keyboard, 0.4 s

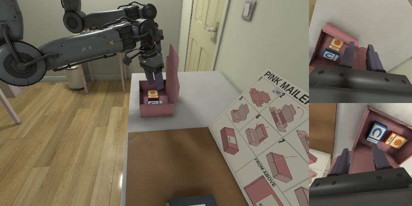R 5 329 594, 19 98 1, -58 11 81, 52. L 10 308 876, 17 98 -4, 86 -12 50, 30. Base. Camera 495, 0 58 81, 100 0 0

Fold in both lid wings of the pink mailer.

R> d14 r23 s19 k2 q16 x6 L> d32 r26 s15 i1 e15
